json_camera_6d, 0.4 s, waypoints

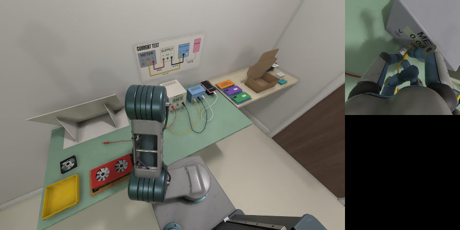R -127 22 859, -22 16 96, 91 -32 26, 1, tips 0 -11 159, 31 0 156, 0 9 158, 24 0 99. Base. Head -28 51. Camera 737, 0 -62 -78
{"arm": {"position": [-0.127, 0.022, 0.859], "rotation": [-0.352, -0.933, 0.076, 0.910, -0.322, 0.263], "gripper": 0.001, "thumb": [0.000, -0.011, 0.159], "index": [0.031, 0.000, 0.156], "middle": [0.000, 0.009, 0.158], "ring": [0.024, 0.000, 0.099]}, "base": [0.000, 0.000, 0.000], "head": [-0.482, 0.897]}

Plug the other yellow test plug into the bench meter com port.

{"arm": {"position": [-0.129, 0.020, 0.862], "rotation": [-0.347, -0.937, 0.045, 0.909, -0.324, 0.261], "gripper": 0.000, "thumb": [0.000, -0.005, 0.155], "index": [0.031, 0.000, 0.156], "middle": [0.000, 0.000, 0.152], "ring": [0.024, 0.000, 0.098]}, "base": [0.000, 0.000, 0.000], "head": [-0.480, 0.897]}
